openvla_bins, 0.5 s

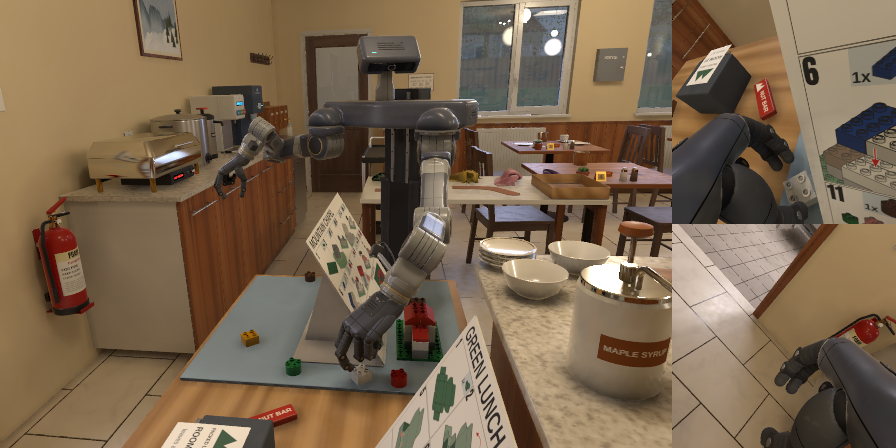R -348 -100 1513, 3 96 29, -99 7 -12, 42, tips 14 18 124, 23 75 125, 6 75 125, -10 40 66, -21 39 60. L 46 254 859, -3 92 39, 86 -17 48, 39, tips 15 -20 124, 23 -74 126, 6 -74 126, -10 -40 66, -21 -39 60. Base. Camera 548, -3 -96 -29

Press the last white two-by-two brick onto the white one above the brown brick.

128 128 128 128 128 128 113 128 128 128 128 128 128 128 128 128 128 128 128 128 128 128 128 133 130 129 131 129 105 128 128 128 128 128 128 128 128 128 128 128 128 128 128 128 128 128 128
